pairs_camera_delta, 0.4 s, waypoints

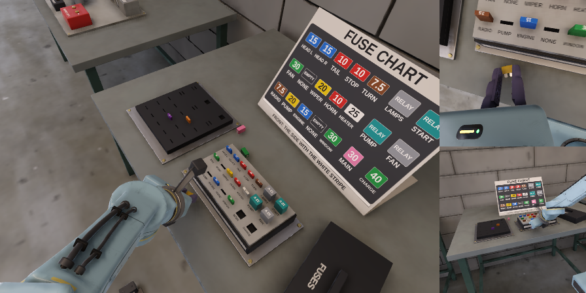R -65 113 625, 35 4 94, 84 44 -33, 18. Base. Camera 585, 2 -63 -78

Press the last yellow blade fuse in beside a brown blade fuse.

position x=-30 y=-22 z=+4 rotation rx=-0.6 ry=+20.9 rz=+25.4 grip=-4 | base forward=+0 left=+0 turn_left=+0.0
